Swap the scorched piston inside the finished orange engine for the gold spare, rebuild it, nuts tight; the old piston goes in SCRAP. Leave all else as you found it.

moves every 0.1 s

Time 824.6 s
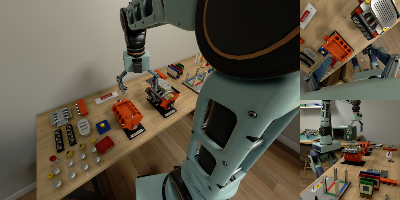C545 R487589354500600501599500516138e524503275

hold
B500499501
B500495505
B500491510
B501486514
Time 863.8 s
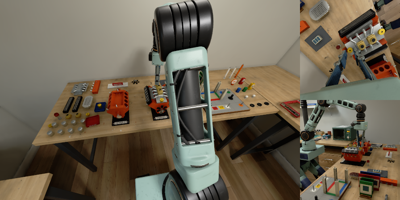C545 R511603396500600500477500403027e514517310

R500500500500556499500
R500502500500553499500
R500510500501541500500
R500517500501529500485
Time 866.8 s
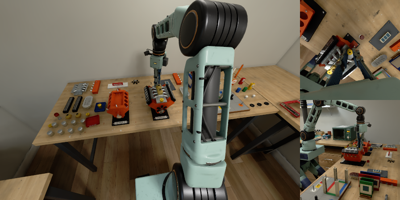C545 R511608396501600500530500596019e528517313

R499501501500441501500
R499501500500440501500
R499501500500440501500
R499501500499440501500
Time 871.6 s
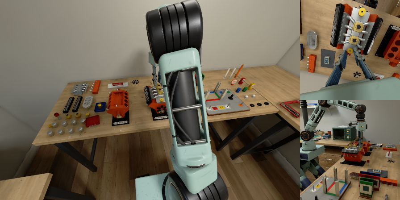C545 R511606396500600500420500440027e510518311

R500511500500511500500
hold
hold
hold
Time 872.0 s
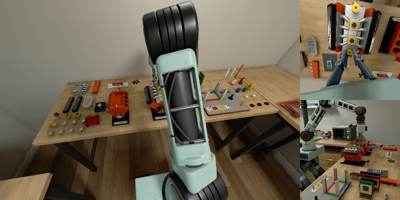C545 R511608396500600500415500448020e510519311

hold
hold
hold
R500500500500478500500
R500500500500456500500
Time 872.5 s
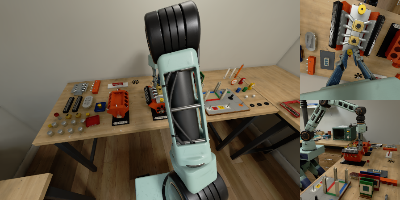C545 R511608396500600500429500430019e510518311

R500500500500449501500
R500500500500448501500
R500500500500449501500
R500500500500449501500
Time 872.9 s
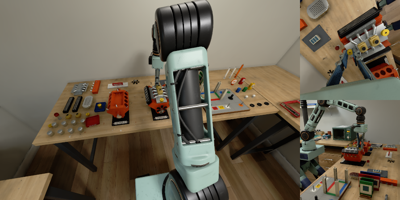C545 R511608396500600500498500400019e515518311

R500500500500449501500
R500500500500448501500
R500500501500448501500
R500500501500448501500
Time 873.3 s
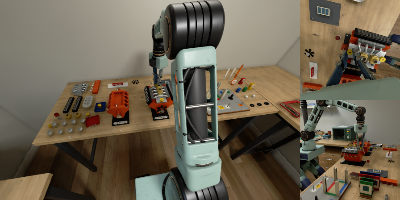C545 R511608396500600500570500429019e519517311

R500500501500449501500
R500500501500448501500
R500500501500449501500
R500500501500449501500
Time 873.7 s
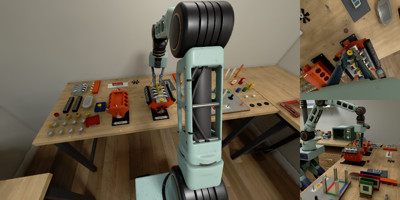C545 R511608396500600500600500499019e523517312

R500500501500448501500
R500500501500449501500
R500500501500448501500
R500500501500448501500
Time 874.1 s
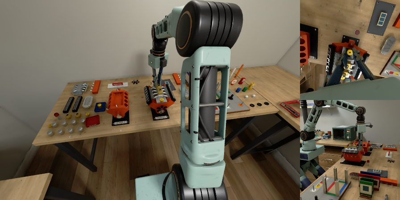C545 R511608396500600500571500570019e526517313

R500500500500449501500
R499500500500449501500
R499500500500448501500
R500500500500452501500
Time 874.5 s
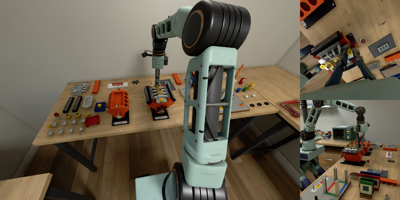C545 R511608396500600500502500600019e530518313

R500498500500470500500
R499496500500490500500
hold
hold
hold
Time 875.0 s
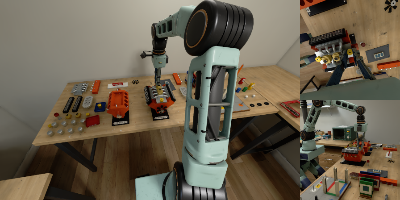C545 R511607396500600500484500599019e532518313

R500495500
R500489501
R499483506500503500500
R498482513500507500500
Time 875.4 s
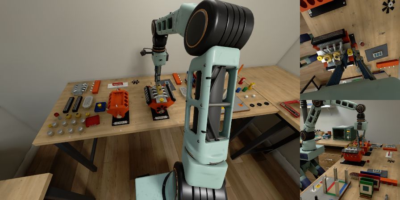C545 R511603397500600500486500599019e532518314

R496493524500516500500
R494507533500525500500
R493518535500533499500
R494523534501539499500
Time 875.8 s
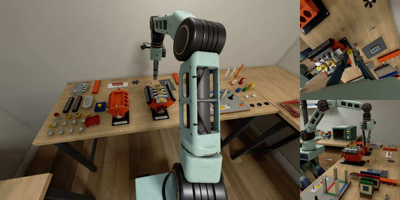C545 R508604409500600499521501598019e527527325

R495526530501541499500
R496527525501542500500
R496530522501542500500
R497533519501541500500
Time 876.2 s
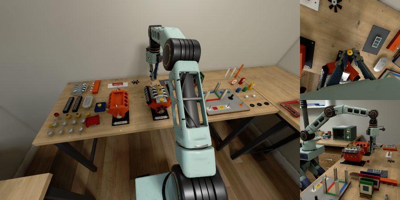C545 R506616421500600499575501566019e522540336

R497539515501539499500
R498542511501535499500
R499540507501525500500
R500535504500514500500
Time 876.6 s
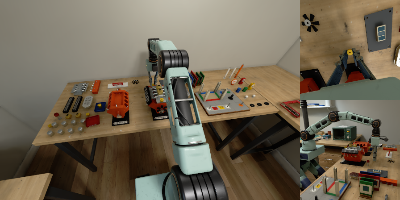C545 R505634426500600500598500521019e519549341

R500524501500506500500
R500515500
R500508500
R500506500
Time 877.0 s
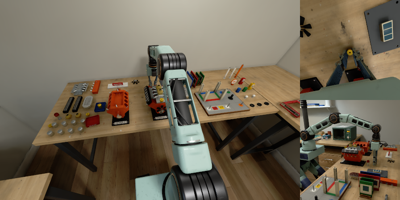C545 R505642427500600500599500516019e518552343

R500503500
hold
hold
R500500500
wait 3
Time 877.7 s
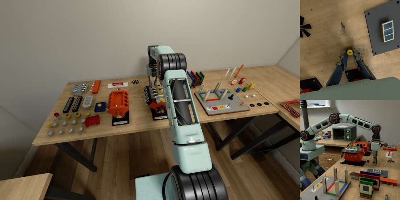C545 R505642427500600500599500516019e518552343

R500500500500500500510
R500500500500500500507
hold
hold
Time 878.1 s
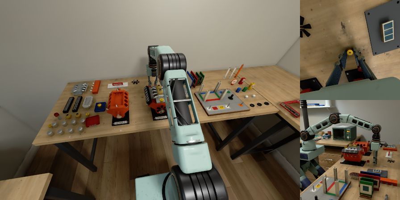C545 R505642427500600500599500516027e518552343

R500498500
R500492500
R501482499500502500500
R501470499500505500500
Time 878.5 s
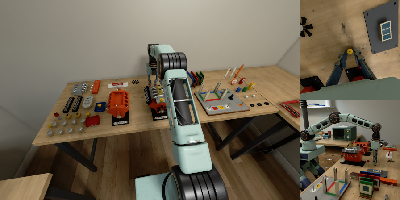C545 R505638427500600500599500515027e518551342

R501460497500511500500
R501454493500521500500
R501453490500530500500
R502457486500536500500
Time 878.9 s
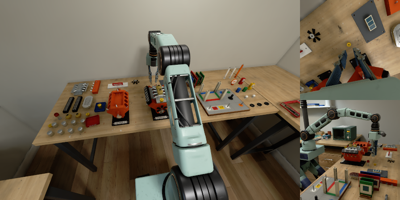C545 R506619424500600500599500485027e518543337

R502462483500539499500
R504467479499541499500
R504472476499542500500
R505476473499543500500
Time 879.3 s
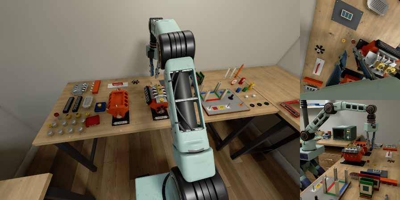C545 R507604415500600500572500430027e516531327

R504480472500542500500
R505484471500543499500
R505486468499543499500
R506489467499542500500
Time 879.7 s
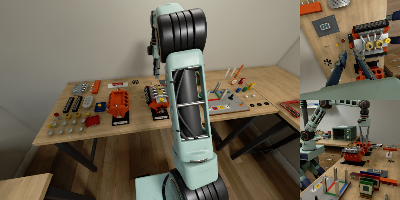C545 R509597402500600500515500401027e515520314

R506492466499541500500
R506495463499542499500
R506498462500541499500
R507500460500539500500
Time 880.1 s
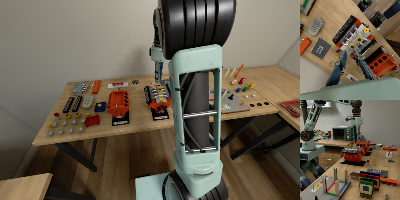C545 R512594386500600501454501411027e515511299

R508502457499537500500
R508508455499532499500
R506514459499524499500
R505519472499514500500
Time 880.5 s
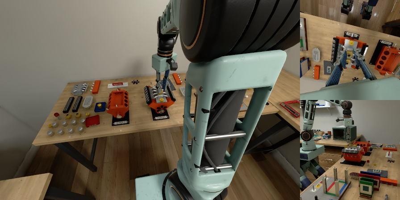C545 R515598367500600501418501442027e521504283

R503519485499507500500
R501512494
R500505499
hold
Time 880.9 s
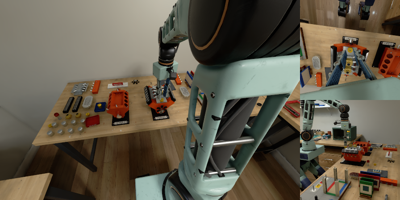C545 R516604363500600500415500448027e522504281

hold
hold
R499505500
R499511499
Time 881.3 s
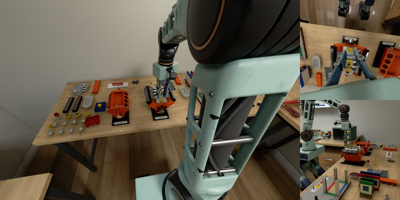C545 R516604363500600500415500448027e522504281

R500513499
R500512500
R500507500
hold
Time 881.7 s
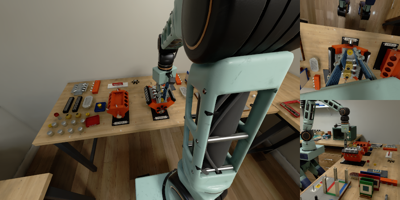C545 R516609363500600500415500447027e521504283

hold
R500500500500501500485
hold
R500500500500500500500
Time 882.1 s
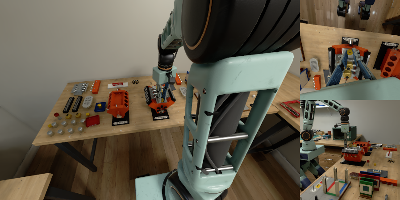C545 R516609363500600500414500448020e521504283

hold
hold
hold
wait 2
R500500501500481500500
